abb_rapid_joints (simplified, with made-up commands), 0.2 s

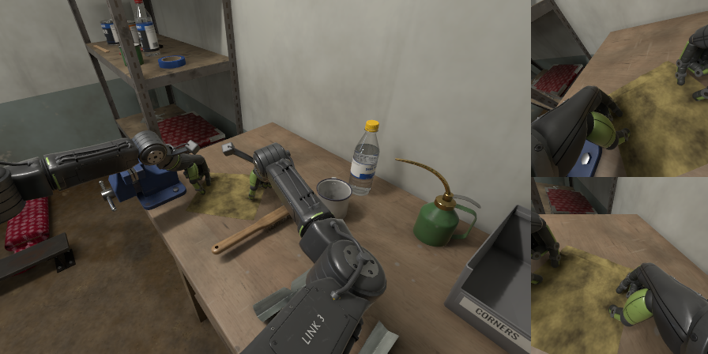R joints 68 33 -62 70 58 -58 46, 671 -173 15, 2 33 -94, 100 -10 -2, 13, tips 15 27 124, 15 67 125, 6 43 75, -10 40 66, -22 39 60. L joints 85 7 -93 50 74 -48 49, 681 -24 17, -4 -26 -96, -99 10 2, 14, tips 15 -26 124, 15 -67 125, 6 -43 74, -10 -40 67, -21 -39 60. Torso joints 384. Camera 59 -308 529, 79 13 -60, 13 -99 -4
T_ROB_R: MoveAbsJ [68.2,32.8,-62.5,70.0,57.6,-58.1,45.9], v10, fine, tool0;
T_ROB_R: g_MoveTo 13.4;
T_ROB_R: Set_thumb [15.2,26.7,124.1];
T_ROB_R: Set_index [15.4,66.7,125.3];
T_ROB_R: Set_middle [6.5,43.4,74.6];
T_ROB_R: Set_ring [-9.7,40.2,65.9];
T_ROB_R: Set_little [-21.5,39.0,59.6];
T_ROB_L: MoveAbsJ [85.3,6.8,-93.0,49.7,73.7,-47.6,49.1], v10, fine, tool0;
T_ROB_L: g_MoveTo 13.9;
T_ROB_L: Set_thumb [14.6,-26.1,124.1];
T_ROB_L: Set_index [14.9,-66.7,125.3];
T_ROB_L: Set_middle [6.4,-43.4,73.8];
T_ROB_L: Set_ring [-9.9,-40.3,66.6];
T_ROB_L: Set_little [-21.3,-39.2,60.1];
Set_torso [383.6];

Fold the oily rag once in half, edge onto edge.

T_ROB_R: MoveAbsJ [68.0,32.6,-62.5,69.7,57.5,-57.9,45.8], v20, fine, tool0;
T_ROB_R: g_MoveTo 5.9;
T_ROB_R: Set_thumb [15.2,33.7,123.1];
T_ROB_R: Set_index [15.4,62.2,124.3];
T_ROB_R: Set_middle [6.5,43.4,72.1];
T_ROB_R: Set_ring [-9.7,40.2,63.9];
T_ROB_R: Set_little [-21.0,39.0,57.6];
T_ROB_L: MoveAbsJ [85.0,6.8,-93.1,49.6,73.6,-47.4,49.1], v20, fine, tool0;
T_ROB_L: g_MoveTo 14.5;
T_ROB_L: Set_thumb [14.4,-25.9,124.1];
T_ROB_L: Set_index [14.7,-66.9,125.3];
T_ROB_L: Set_middle [6.4,-43.4,73.9];
T_ROB_L: Set_ring [-9.9,-40.3,66.7];
T_ROB_L: Set_little [-21.0,-39.2,60.2];
